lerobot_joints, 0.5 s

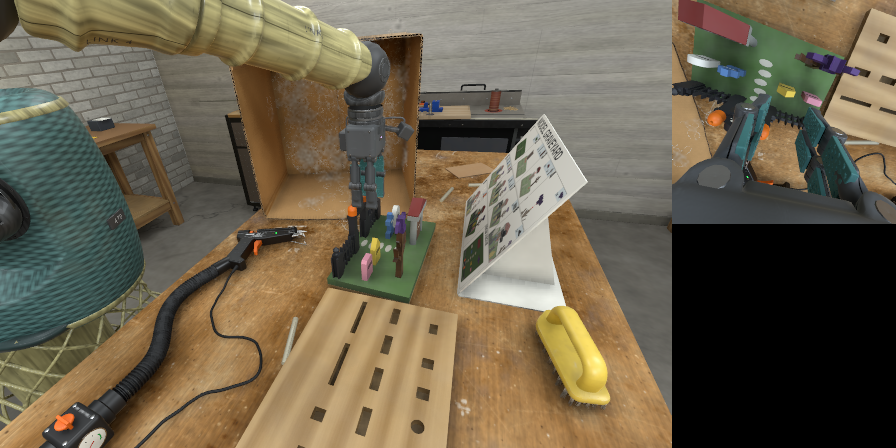R joints 128 26 53 93 -56 -72 76, 781 -83 191, 0 1 -100, -42 -91 -1, 42. Torso joints 588. Base. Camera 706 -678 479, 0 86 -51, 100 -5 -8
{"j1.pos": 128.1, "j2.pos": 26.0, "j3.pos": 52.6, "j4.pos": 93.4, "j5.pos": -55.8, "j6.pos": -72.4, "j7.pos": 75.8, "grip.pos": 37, "t1.pos": 588.4, "forward.pos": 0.0, "left.pos": 0.0, "turn_left.pos": 0.0}

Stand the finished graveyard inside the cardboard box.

{"j1.pos": 128.3, "j2.pos": 25.8, "j3.pos": 52.1, "j4.pos": 93.2, "j5.pos": -55.3, "j6.pos": -72.2, "j7.pos": 77.8, "grip.pos": 37, "t1.pos": 588.4, "forward.pos": 0.0, "left.pos": 0.0, "turn_left.pos": 0.0}
